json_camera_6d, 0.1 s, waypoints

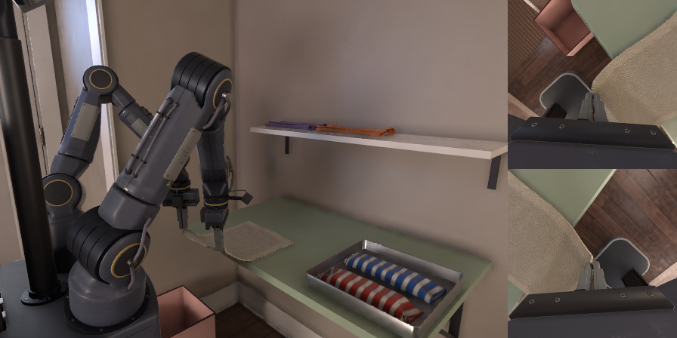R -98 219 918, 3 97 24, -7 24 -97, 4. L -234 186 1070, 3 97 24, 100 -1 -8, 2. Base. Camera 489, -1 -98 -22
{"right": {"position": [-0.098, 0.219, 0.918], "rotation": [0.997, -0.015, -0.072, -0.066, 0.244, -0.968], "gripper": 0.004}, "left": {"position": [-0.234, 0.186, 1.070], "rotation": [0.072, -0.242, 0.968, 0.997, -0.013, -0.077], "gripper": 0.002}, "base": [0.000, 0.000, 0.000]}

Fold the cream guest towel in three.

{"right": {"position": [-0.083, 0.207, 0.926], "rotation": [0.998, 0.025, -0.063, -0.066, 0.206, -0.976], "gripper": 0.001}, "left": {"position": [-0.219, 0.174, 1.078], "rotation": [0.072, -0.201, 0.977, 0.997, 0.035, -0.066], "gripper": 0.001}, "base": [0.000, 0.000, 0.000]}
